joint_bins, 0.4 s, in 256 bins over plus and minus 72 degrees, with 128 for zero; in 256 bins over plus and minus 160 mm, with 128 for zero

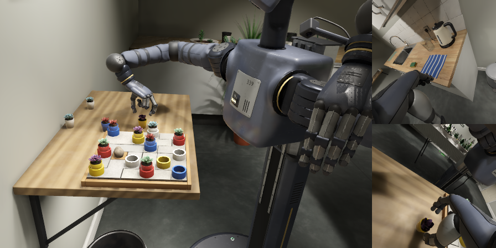R joints 62 78 -67 106 115 -107 -120, 337 -385 936, 0 0 -100, -87 49 0, 54, tips 15 12 124, 24 80 125, 7 81 125, -9 41 66, -21 39 59. L joints 96 108 -31 141 107 -114 61, 230 398 1190, 0 0 -100, -87 -50 0, 96, tips 15 12 123, 21 -106 124, 4 -106 125, -13 -107 122, -28 -104 102. Torso joints 680. Camera 591 691 1410, -35 -83 -43, -93 36 6

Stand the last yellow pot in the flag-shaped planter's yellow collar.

122 126 125 126 123 134 124 102 128 132 128 128 123 128 128 123 128 128 128 128 128 128 128 128 128 128 128 128 128 128 255 128 128 128 128 128 128 128 128 128 128 128 128 128 128 128 128
